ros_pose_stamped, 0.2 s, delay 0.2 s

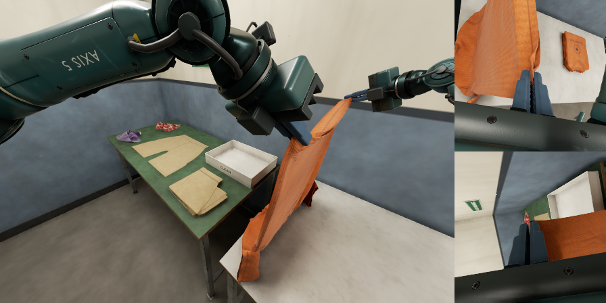R 636 -487 1350, 89 23 -39, -32 -30 -90, 3. L 334 -147 1352, 15 -73 -67, -82 -47 33, 3. Base. Head -5 30. Camera 119 -8 1456, 86 -8 -50, -9 -100 0
right_pose: {position: {x: 0.6359, y: -0.4872, z: 1.3504}, orientation: {x: -0.710, y: 0.439, z: -0.382, w: 0.398}}
right_gripper: {position: 0.0027}
left_pose: {position: {x: 0.3344, y: -0.1470, z: 1.3524}, orientation: {x: 0.821, y: -0.398, z: 0.251, w: 0.323}}
left_gripper: {position: 0.0034}
base: {forward: 0.0000, left: 0.0000, turn_left: 0.000}
head: {pan: -0.088, tilt: 0.525}

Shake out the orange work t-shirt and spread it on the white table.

right_pose: {position: {x: 0.6053, y: -0.5144, z: 1.3091}, orientation: {x: -0.703, y: 0.441, z: -0.390, w: 0.398}}
right_gripper: {position: 0.0000}
left_pose: {position: {x: 0.3049, y: -0.1741, z: 1.3119}, orientation: {x: 0.825, y: -0.415, z: 0.201, w: 0.327}}
left_gripper: {position: 0.0049}
base: {forward: -0.0001, left: -0.0001, turn_left: 0.000}
head: {pan: -0.087, tilt: 0.524}
